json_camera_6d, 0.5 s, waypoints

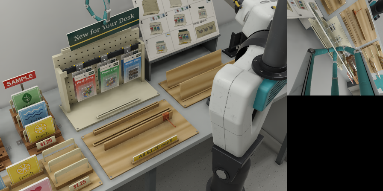R -148 -276 1295, 5 69 72, -45 66 -60, 0, tips 0 -6 198, 8 4 199, -5 1 198. Base. Camera 1048, 0 -75 -66
{"arm": {"position": [-0.148, -0.276, 1.295], "rotation": [0.894, 0.293, -0.339, -0.446, 0.665, -0.599], "gripper": 0.000, "thumb": [0.000, -0.006, 0.198], "index": [0.008, 0.004, 0.199], "middle": [-0.005, 0.001, 0.198]}, "base": [0.000, 0.000, 0.000]}

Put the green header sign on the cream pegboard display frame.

{"arm": {"position": [-0.185, -0.309, 1.342], "rotation": [0.894, 0.301, -0.332, -0.445, 0.679, -0.584], "gripper": 0.003, "thumb": [0.000, 0.003, 0.195], "index": [-0.008, -0.005, 0.192], "middle": [0.009, -0.006, 0.192]}, "base": [0.000, 0.000, 0.000]}
